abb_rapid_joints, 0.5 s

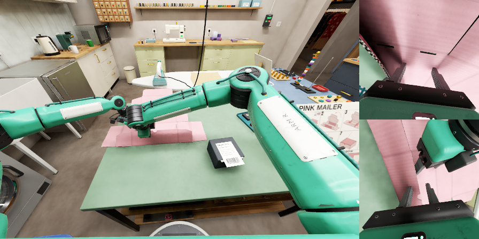R joints 102 -4 -109 91 71 -72 7, 576 159 59, 49 3 -87, 87 6 49, 36. L joints 91 49 -103 92 114 -56 128, 636 202 18, 4 -50 -87, 100 7 1, 69. Torso joints 525. Base. Head -1 41. Camera 136 0 523, 75 -1 -66, -1 -100 0
T_ROB_R: MoveAbsJ [101.7,-4.5,-108.6,90.7,70.8,-72.1,7.3], vmax, fine, tool0;
T_ROB_R: g_MoveTo 36.1;
T_ROB_L: MoveAbsJ [90.6,48.6,-103.4,91.8,113.7,-56.2,127.5], vmax, fine, tool0;
T_ROB_L: g_MoveTo 69.4;
Set_torso [524.6];
Set_base [0.0,0.0,0.0];
Set_head [-0.5,41.4];

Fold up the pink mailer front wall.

T_ROB_R: MoveAbsJ [103.9,-3.7,-106.1,95.2,74.7,-74.8,9.2], vmax, fine, tool0;
T_ROB_R: g_MoveTo 51.1;
T_ROB_L: MoveAbsJ [90.1,48.4,-103.9,92.0,113.0,-55.6,127.7], vmax, fine, tool0;
T_ROB_L: g_MoveTo 71.0;
Set_torso [523.4];
